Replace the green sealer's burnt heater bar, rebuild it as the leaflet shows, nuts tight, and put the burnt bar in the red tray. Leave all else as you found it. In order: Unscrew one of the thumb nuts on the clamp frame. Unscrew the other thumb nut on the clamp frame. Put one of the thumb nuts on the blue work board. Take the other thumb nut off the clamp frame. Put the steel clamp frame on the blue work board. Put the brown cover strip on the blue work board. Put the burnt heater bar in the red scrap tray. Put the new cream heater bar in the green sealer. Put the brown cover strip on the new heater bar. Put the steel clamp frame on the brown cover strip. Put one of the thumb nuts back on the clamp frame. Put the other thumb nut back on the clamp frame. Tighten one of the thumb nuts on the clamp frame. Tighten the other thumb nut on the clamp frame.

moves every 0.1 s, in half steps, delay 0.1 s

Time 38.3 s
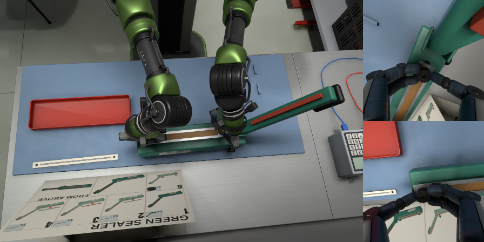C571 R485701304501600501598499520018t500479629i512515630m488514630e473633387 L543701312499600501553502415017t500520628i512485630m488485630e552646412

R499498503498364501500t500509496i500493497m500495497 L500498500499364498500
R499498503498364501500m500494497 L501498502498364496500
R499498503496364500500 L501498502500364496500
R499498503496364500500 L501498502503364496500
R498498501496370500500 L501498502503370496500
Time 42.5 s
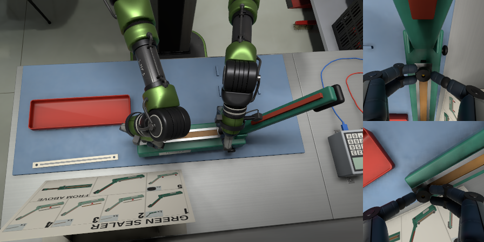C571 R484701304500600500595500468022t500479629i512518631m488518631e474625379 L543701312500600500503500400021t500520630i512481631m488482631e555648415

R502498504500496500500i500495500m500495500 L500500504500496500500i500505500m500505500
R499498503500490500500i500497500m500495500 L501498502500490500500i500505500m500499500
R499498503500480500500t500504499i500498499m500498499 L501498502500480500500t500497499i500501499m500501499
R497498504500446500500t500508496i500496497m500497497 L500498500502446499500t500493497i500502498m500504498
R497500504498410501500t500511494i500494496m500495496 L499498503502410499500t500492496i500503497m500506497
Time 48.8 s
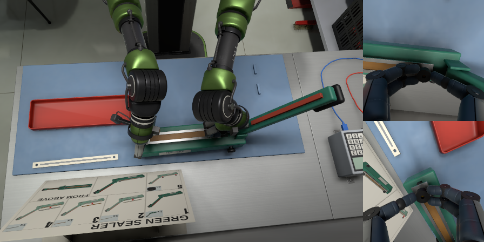C571 R484701305500600502513498599017t500480629i512514630m488514630e464647404 L543701312498600499598502522017t500520629i512485630m488485630e546630393

hold
R502498499
hold
hold
R501498502500500500500
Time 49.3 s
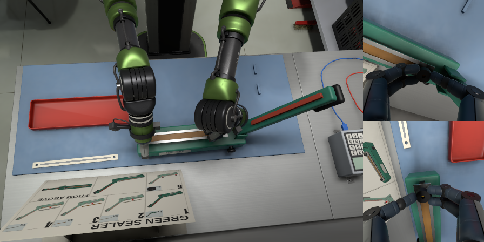C571 R484701305500600500490500600018t500480628i512515630m488515630e461648406 L543701312500600500590500544018t500519629i512485630m488485630e545622386

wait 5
R501498502 Lt500491496i500507497m500508496
hold
Rt500507497i500492496 Lt500492496m500507496
Rt500504498i500496498m500497498 Lt500496498i500503498m500503498
R500498500499502498500t500499500i500500501m500501500 L500498504500502500500t500500499i500499500m500500501
R500498500497506499500t500498500i500502500m500502500 L500498504500506500500t500502500i500498500m500498500
R500498500497512499500t500497500i500503500m500503500 L500498504500514500500t500503500i500497500m500497500
R501498502500540500500t500496500i500504500m500504500 L499498503500540500500t500504500i500496500m500495500
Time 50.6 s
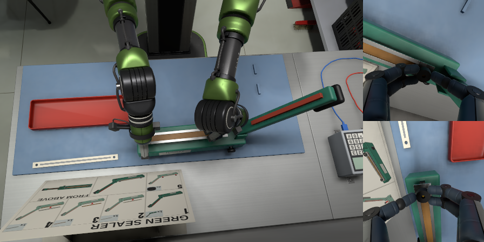C571 R484701305500600500492500600020t500479629i512516631m488516631e461648406 L543701312499600500590500543020t500521629i512484630m488484631e545623386

R502500504502578499500t500498500i500504500m500504500 L499498503498578501500i500496500
R502498504500610500500i500505500m500505500 L502498504498610501500
R501498502499628503500m500504500 L503498505497628499500t500499500i500496500m500496500
R501496502499634503500i500503500 L503498505497634499500t500499500m500497500
R500496500499638503500t500500501 L503498505499636498500
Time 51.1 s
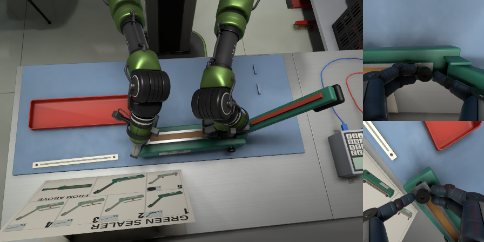C571 R484701305501600501534499594028t500476629i512521631m488521631e465646403 L542701311498600500600502500028t500525629i512479630m488480631e546634397

R499496498499638503500m500501500 L504498504497636499500
R499496498499638503500 L504498503497636499500
R500496500501638502500 L504498503496636500500
R498496501501636502500 L503496501496636500500
R497494504502610504500 L503496501496610500500
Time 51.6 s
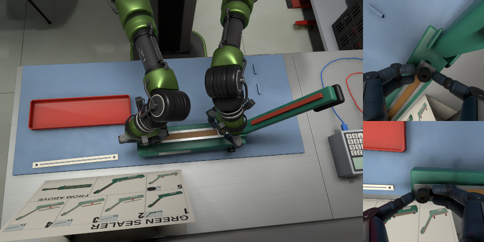C571 R485701304502600500599498516030t500476630i512523631m488523631e472635389 L542701312499600502549502413030t500524629i512477630m488477631e551645411

R496494504502568504500 L502496499496568500500
hold
hold
L499498503498504501500
hold
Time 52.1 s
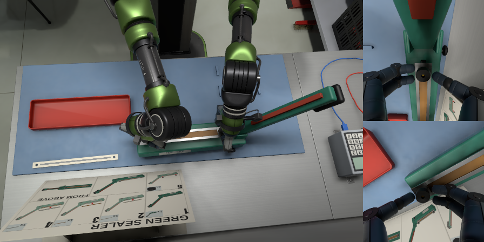C571 R484701304500600500595500468030t500476630i512523631m488523631e474625379 L543701312500600500503500400030t500524629i512477630m488477631e555647415

hold
hold
Rt500505500i500495500m500495500 L500500504500498500500t500496500i500505500m500505500
hold
R499498503500498500500t500505500i500495500m500495500 L500498504500496500500t500495500i500505500m500505500
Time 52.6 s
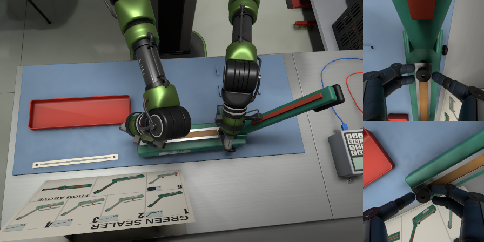C571 R484701304500600500595500468026t500478630i512521631m488521631e474625379 L543701312500600500502500400026t500522629i512479630m488479631e555648415

R499498503500496500500t500500499i500495500m500495500 L499498503t500500501i500505500m500505500
Ri500495500m500495500 L499498503500496500500t500501500i500505500m500505500
R502498504500496500500i500495500m500495500 L499500503500496500500i500505500m500505500
R502498504500490500500i500499500m500495500 L501498502500490500500i500502500m500505500
R499498503500480500500t500502499i500499499m500499499 L501498502500480500500t500497499m500501499
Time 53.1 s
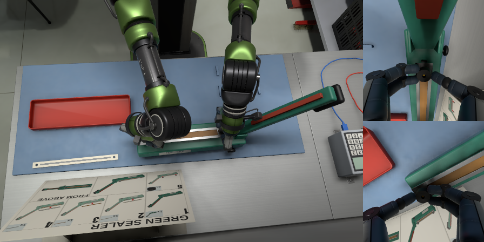C571 R485701304500600500595500470020t500478629i512515631m488515631e474625379 L543701312499600500505500400019t500522630i512485631m488486631e555648416

R499498503500446500500t500506497i500496498m500498498 L501498502502446499500t500493497i500503498m500503498
R499498503500410500500t500508496i500495497m500497497 L501500502502410499500t500490495i500505497m500505496
R499496503499382498500m500496498 L499498503502382499500t500493496m500505497
R499496503498370501500t500507497i500495498m500496498 L498498501499370498500t500493497
R499496503498366501500t500508497i500494498m500495498 L499496503499364498500t500493497m500505498
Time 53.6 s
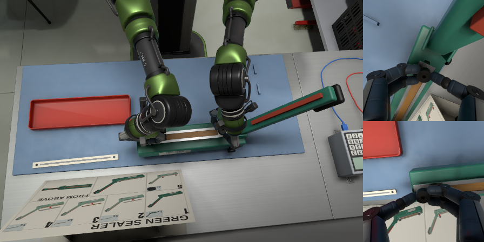C571 R485701304501600501599499511017t500479628i512514630m488514630e473633387 L543701312499600502545502411017t500520629i512486630m488486630e552646412

R499496503496364502500i500494497 L501496502498364496500t500492497i500505498m500506498
R499496503498364501500t500509496i500493497m500494497 L501496502500364496500t500491496i500506497m500507497
R499496503497364499500 L501496502501364497500
R499496503497366499500 L501496502501364497500
R499496503496372500500 L502496504501370497500
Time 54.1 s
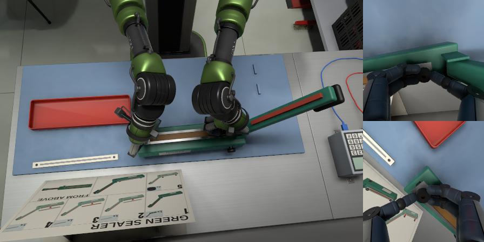C571 R484701305501600502540498592017t500480628i512514630m488513630e466645402 L542701312498600500600502494016t500520628i512486630m488486630e546635398

R500496500496408500500 L502496504503406496500
R500496500496448500500 L503496505504446498500
hold
hold
Lt500493497i500505498m500506497
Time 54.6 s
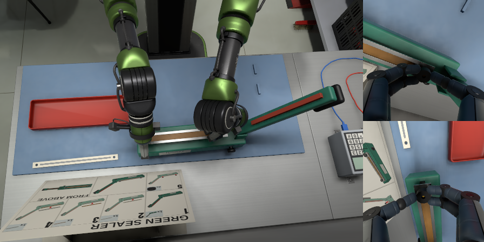C571 R484701305500600500491500600016t500480628i512514631m488514630e462648406 L543701312500600500590500543016t500520628i512486630m488486630e545622386

R501496502 Lt500494498i500504498m500505498
Rt500504498i500496498m500497498 L500496504t500497499i500502499m500503499
R501496502500502500500t500500499i500499500m500499500 L500496504498502501500t500500499i500501500m500501500
R501496502500506500500t500498500i500501500m500501500 L500496504498506501500t500501500i500499500m500499500
R501496502500512500500t500497500i500502500m500503500 L500498504498512501500t500502500i500497500m500498500
R501498502500536500500t500497500i500504500m500504500 L502498504500536500500t500503500i500496500m500496500
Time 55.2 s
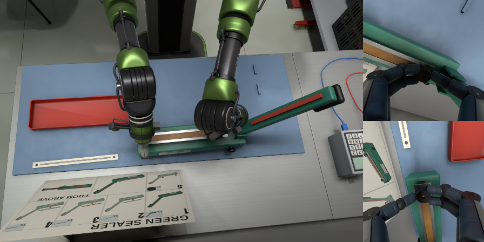C571 R484701305500600500492500600019t500479629i512516631m488515631e461648406 L543701312500600500590500543019t500521629i512485631m488485631e545623386

R502498504500574500500t500496500i500507499m500508499 L500498504500574500500t500505500i500492500m500492500
R502500504500606500500t500498500i500507499m500507499 L500498504500608500500
R501498502500626500500t500500501i500504500m500505500 L502498504498626501500t500501500
R501498502499634503500m500502500 L503498505497634499500t500499500
R500496500499638503500 L504498504497636499500
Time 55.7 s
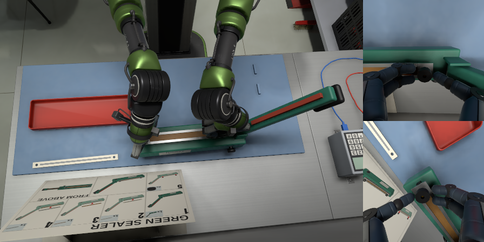C571 R485701305501600501541499591031t500475629i512523630m488523630e465646403 L542701312498600501600502493031t500526629i512477631m488477631e546633396

R500496500499638503500 L503498505497636499500
R499496498499638503500 L504496503497636499500
R500496500501638502500 L501498502497636499500
R498496501502638504500 L503498501496638500500
R497496504502614504500 L503498501496614500500
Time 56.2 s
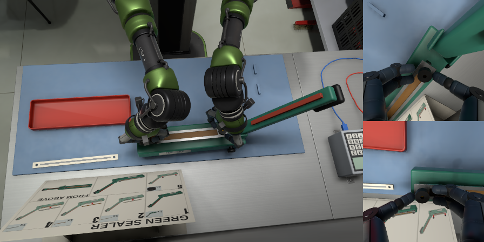C571 R485701304502600500596499527030t500476630i512523631m488523630e472635389 L542701312499600502559502419031t500525629i512477631m488477631e551645411

R496494504502572504500 L504496500494572501500
hold
L501498502498512501500
R497496504500504500500 L499498503
hold
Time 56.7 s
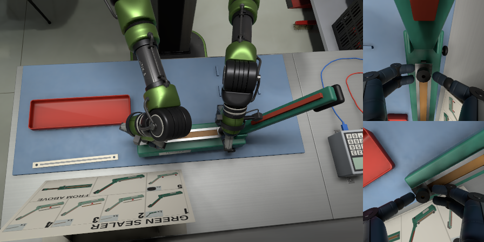C571 R485701304500600500595500467030t500476630i512523631m488523630e474625379 L543701312500600500503500400031t500525629i512477631m488477631e555648416

R499498503
Rt500504500i500496500m500496500 Lt500496501i500504500m500504500
Rt500505500i500495500m500495500 Li500505500m500505500
R500498504500498500500t500505500i500495500 L499498503500498500500t500495500i500505500m500505500
R499498503500496500500t500500499i500495500m500495500 Lt500495500i500505500m500505500
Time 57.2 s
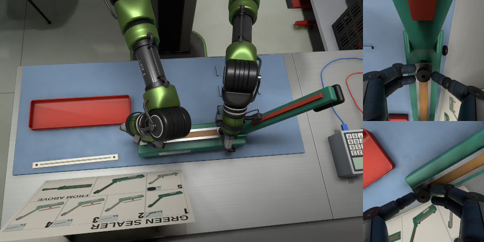C571 R484701304500600500594500467024t500479630i512520631m488520630e474625379 L543701312500600500502500400024t500521630i512480631m488480631e555648415

Rt500499499i500495499m500495500 L499498503500496500500t500499500i500505500m500505500
R502498504500496500500i500495500m500495500 Li500505500m500505500
R502498504500496500500i500499500m500495500 L500500504500496500500t500499499i500501500m500501500
R500498504500490500500i500501500m500498500 L499498503500490500500t500494497i500502498m500502498
R497498504500480500500t500504499i500498499m500499499 L499500503500480500500t500490495i500504497m500504497
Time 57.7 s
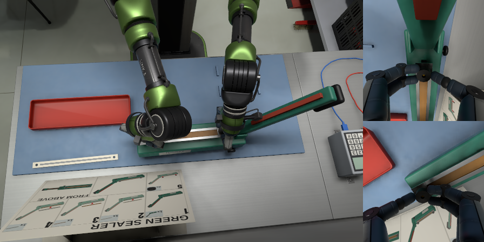C571 R485701304500600500595500469020t500478629i512515631m488515631e474625379 L543701312499600500504500400019t500521630i512484631m488484631e555648415

R499498503499446498500t500507497i500495498m500497498 L499498503500446500500t500488494i500506497m500507497
R499498503499410498500t500505498i500496498m500498498 L500498504500410500500m500507497
R500498504499382498500m500497498 L500498504500382500500i500507497
R498496505498370501500t500505497i500496498 L499498503499370498500
R498496505498366501500t500506497i500495498m500496498 L499498503501364497500
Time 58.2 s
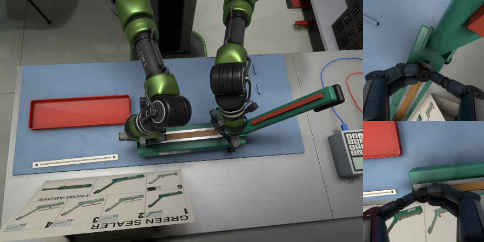C571 R485701304502600501598498520018t500479629i512514630m488514630e472633387 L543701312498600501552502415017t500519629i512484630m488485630e552646412

R497496504496364502500t500507497m500495498 L499498503500362496500
R499496503496364502500t500508496i500494497m500494497 L499498503500362496500
R499496503496364502500 L499498503500362496500
R499496503497364499500t500509496i500493497m500493497 L499496503501364497500
R498496501497372499500 L500496504501370497500
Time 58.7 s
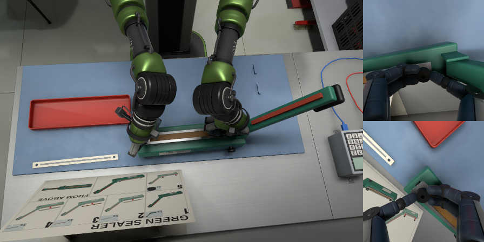C571 R485701305500600502540498592017t500480628i512514630m488514630e466645402 L543701312498600500600502494016t500519629i512485630m488485630e546635398

R498492501496408500500 L500492504503406496500
R500488500496448500500 L500488504503446496500
L500488504
hold
hold
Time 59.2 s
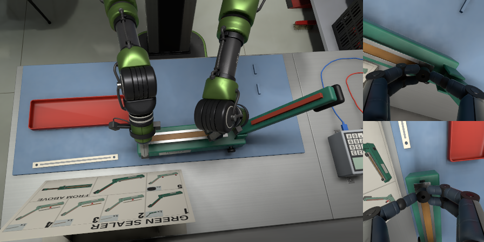C571 R484700305500600500491500600016t500481628i512514631m488514631e462648406 L543700312500600500590500543016t500518629i512485630m488485630e545623386

hold
hold
R498480501500502500500 L498478505500502500500
R500460504500504500500 L498460505498506501500
R500448518500508500500 L498446510498512501500
R500448540500514500500t500507497i500492495m500492495 L501444520500518500500
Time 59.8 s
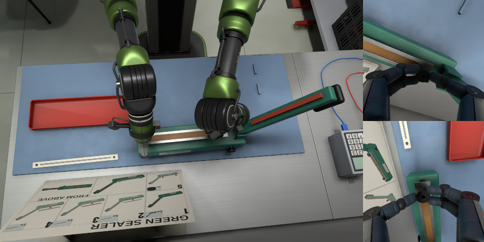C571 R484697305500600500492500600016t500481628i512514631m488514631e462648406 L543697312500600500591500542016t500518629i512484630m488485630e545624387

R502466575500520500500 L503456534500528500500t500492496i500507496m500506497
R501482605500526500500 L502470548500536500500
R501496629500530500500 L502480559500542500500
R503504637500534500500 L503484565500546500500
R501526629503532501500 L505486569500548500500
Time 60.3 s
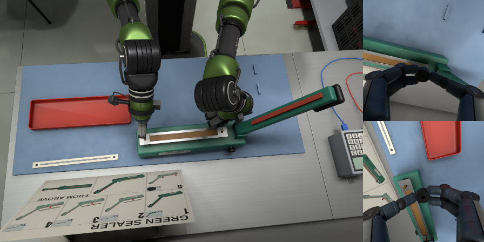C571 R485691319500600499506501600016t500481628i512514631m488514630e460653418 L543689318499600500597501524016t500517629i512484630m488485630e546635398

R501552611503526501500 L512488574500548500500
R501586573503518501500 L536490587500540500500
R500610540 L561492597500530500500
R502612517 L578494600502520499500
R501598506 L580496594502514499500
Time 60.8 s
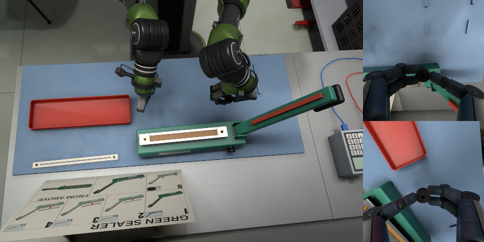C571 R485700338500600500522500598016t500481628i512514631m488514630e456657435 L546687332499600500600501496016t500517629i512484630m488485630e551648417

R500572504 L568498578
R499550503 L553498561499506498500
R499536503 L532498538
R499528503
R499518503
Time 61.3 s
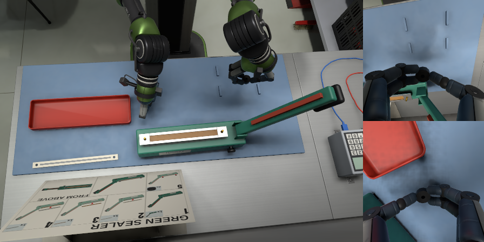C571 R485717339500600501523499597016t500481628i512514630m488514630e456657436 L560687348499600500599501487016t500517629i512484630m488485630e557654433

hold
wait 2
R501498502
L499498503
hold
hold
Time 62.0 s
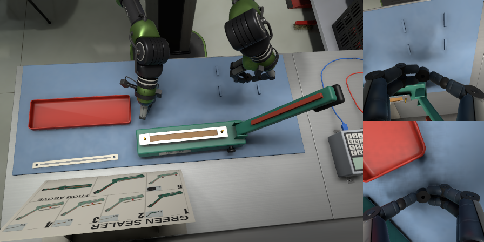C571 R485720340500600500523500597016t500481628i512514630m488514630e456657436 L561687349500600500599500487016t500517629i512484630m488485630e557655434

R500498500 L498498501t500493497i500508496m500506496
hold
hold
R498500501
hold
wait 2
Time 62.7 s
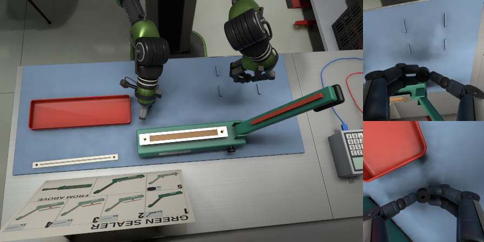C571 R485720339500600500523500597016t500481628i512514630m488514630e456657436 L560687349500600500599500487016t500518629i512484630m488486629e557655433

R501498502t500503499i500496498m500496498
Rt500499500i500499500m500499500
Rt500499500i500501500m500502500
Rt500498500i500503500m500503500
Rt500497500i500504500m500505500
Rt500492500i500512500m500511500
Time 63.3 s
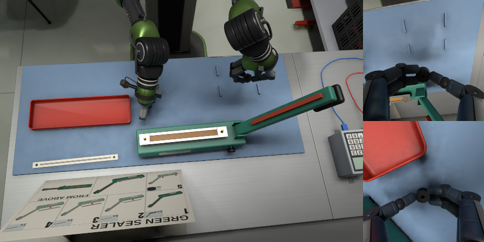C571 R485720339500600500523500597020t500478629i512516631m488516631e456657436 L560687349500600500599500487016t500518629i512484630m488486629e557655433

Rt500492500m500511500
Rt500496501m500508500
hold
hold
R499488503t500501500
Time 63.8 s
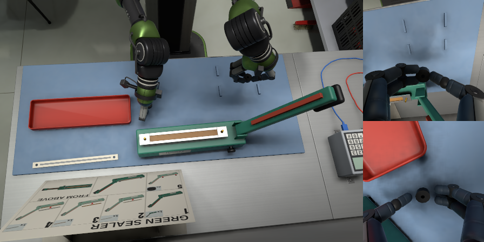C571 R485720339500600500523500597039t500471630i512527631m488527631e456657436 L560687349500600500599500487016t500518629i512484630m488486629e557655433

R499470503
R499444503
R500416500
R500392500 Lm500505498
R500374500
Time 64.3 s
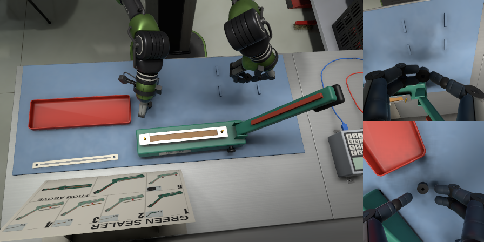C571 R485711339500600500523500597039t500472630i512527631m488527631e456657436 L560687349500600500599500487016t500518629i512484630m488486629e557655433

R506378481500494500500
R517400449500484500500
R531432413500472500500
R539462389500466500500
R542482378500462500500
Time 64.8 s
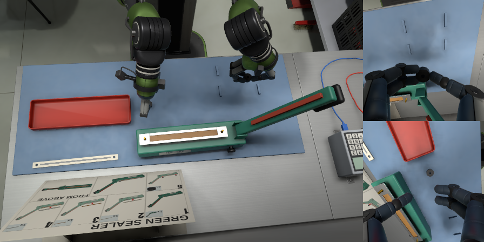C571 R488691330500600500513500599039t500472630i512527631m488527631e459656428 L560686349500600500599500487016t500518629i512484630m488486629e557655433

R542492381500464500500
R534496398499468498500
R528496421499474498500
R519498448497482499500
R511498472
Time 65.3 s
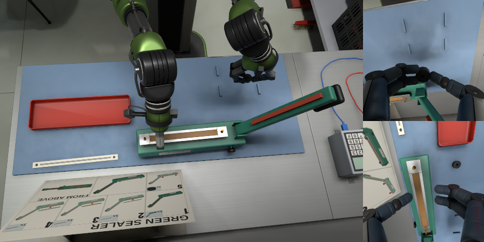C571 R495690309500600501491499600039t500472630i512527631m488527631e465648408 L561687349500600500599500487016t500518629i512484630m488486629e557655434

hold
hold
hold
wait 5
R516506505
R533512508
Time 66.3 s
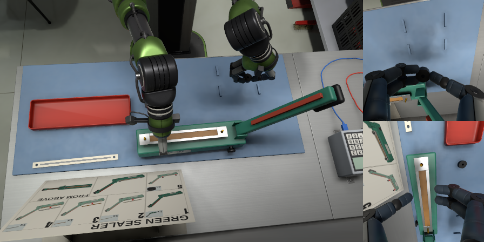C571 R496690306500600500488500599039t500472630i512527631m488527631e466647405 L561687349500600500599500487016t500518629i512484630m488486629e557655434

R558522509
R575528512
R577532511
R568532511
R546530508
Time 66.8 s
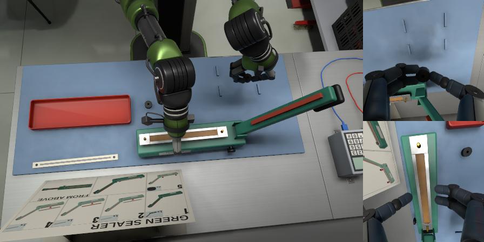C571 R506693307500600500488500599039t500472630i512527631m488527631e470645404 L560687349500600500599500487016t500518629i512484630m488486629e557655434

R528530506
R512532505
R504532504
R501522502
R499512503
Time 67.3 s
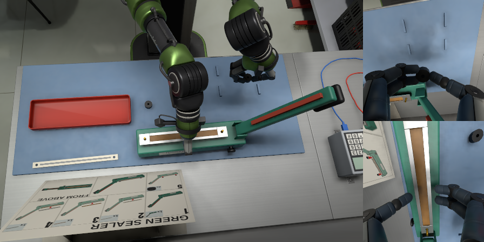C571 R514701308500600500488500599039t500472630i512527631m488527631e473645404 L561687349500600500599500487016t500518629i512484630m488486629e557655434

hold
hold
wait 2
Rt500505500i500495500m500495500
hold
Rt500505500i500495500m500495500
